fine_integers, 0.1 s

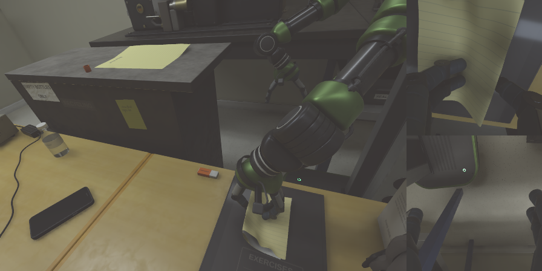R 275 -69 795, -11 -8 -99, 99 -5 -10, 126, tips 0 -75 146, 12 74 147, -12 74 147. L 289 455 788, -2 0 -100, 100 9 -2, 20, tips 0 19 145, 12 -18 146, -12 -18 146. Camera 251 729 1219, 38 -70 -60, -91 -38 -13
27460,-6858,79499,-22561,-21509,2020,12610,0,-7485,14559,1152,7364,14674,-1151,7363,14674,28906,45523,78775,-21106,-23050,268,1978,0,1905,14549,1151,-1791,14645,-1152,-1774,14635

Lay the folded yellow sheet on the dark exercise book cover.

27497,-6842,79495,-22563,-21511,2027,12610,0,-7483,14560,1151,7360,14675,-1152,7360,14675,29255,45617,78710,-21357,-23324,-353,2692,0,2305,14549,1152,-2191,14645,-1152,-2142,14630
